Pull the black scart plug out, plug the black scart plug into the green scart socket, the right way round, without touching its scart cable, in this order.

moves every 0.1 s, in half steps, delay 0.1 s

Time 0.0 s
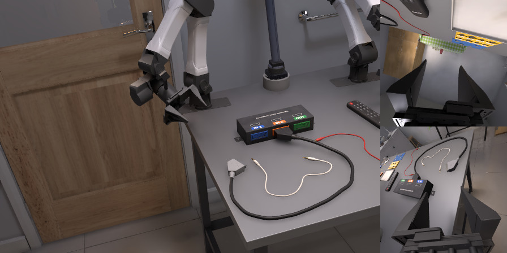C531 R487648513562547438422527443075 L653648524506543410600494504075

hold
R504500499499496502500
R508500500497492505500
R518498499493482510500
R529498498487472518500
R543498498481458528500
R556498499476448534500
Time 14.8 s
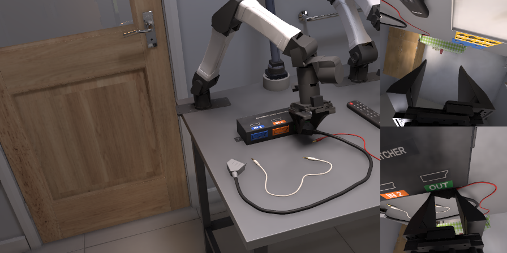C531 R571670512511596476597494522046 L653648524506543410600494504075

R417498688578488538500
R431500657565490531500
R445502628551492525500
R461502596538492518500
R477502565524494512500
R491496534512498505500
R505490503499500498500
R518480470485504492500
R527474450478506488500
R520480469485502492500
R513488494495500497500
R510488497497500497500
R510488497497500497500
hold
R509490495
R509490495497500497514
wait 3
R509488495
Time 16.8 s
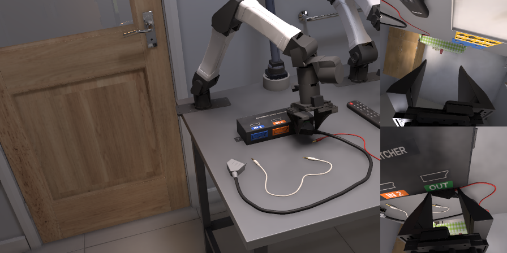C531 R572670510512596473598494521060 L653648524506543410600494504075

R509478495495500497500
R508470498493500496500
R506456498489500497500
R503442497484500496515
R499424498480502495500
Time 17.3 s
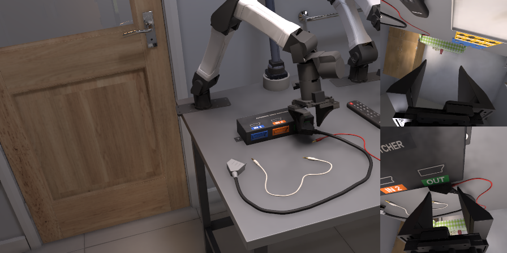C531 R573665509513594469597493521064 L653648524506543410600494504075

R496410501477502494500
R496408507475502493500
R496416514477502494500
R492438517482502497500
R488462518489502499500
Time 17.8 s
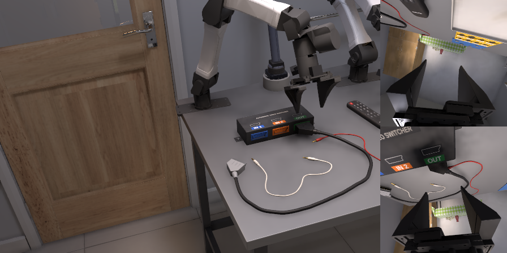C531 R573649510517588455597492521075 L653648524506543410600494504075

hold
hold
R495496504499500502500
hold
R497496503
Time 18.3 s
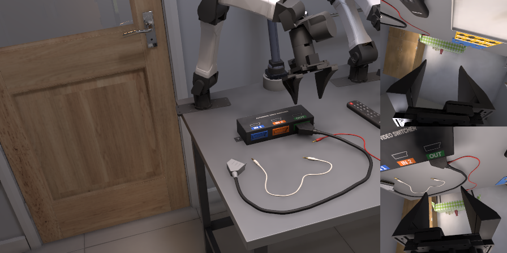C531 R572645512517586451597493521075 L653648524506543410600494504075

hold
hold
hold
hold
hold
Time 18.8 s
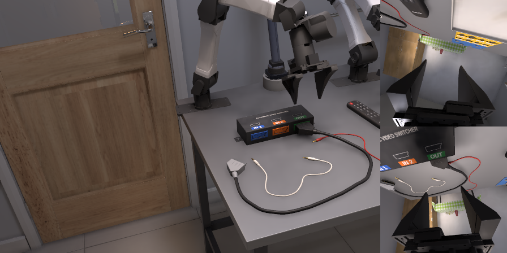C531 R571645512516586451598494521075 L653648524506543410600494504075

hold
hold
hold
hold
hold
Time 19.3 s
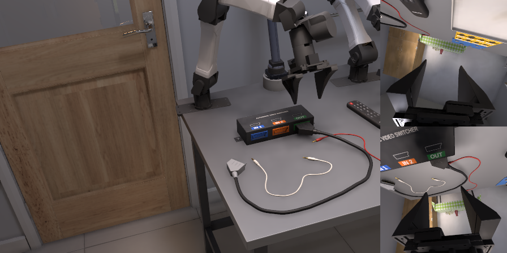C531 R571645512516586451598494521075 L653648524506543410600494504075

done
